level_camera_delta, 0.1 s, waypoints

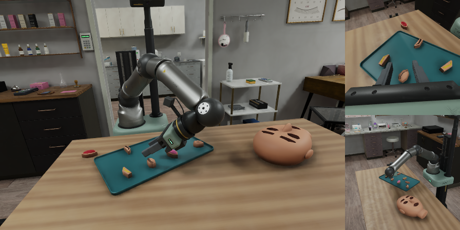R -87 295 521, -79 57 22, 26 0 96, 45. Camera 363, -2 34 94, 100 5 0

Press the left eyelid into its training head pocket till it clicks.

R501504499501502501500
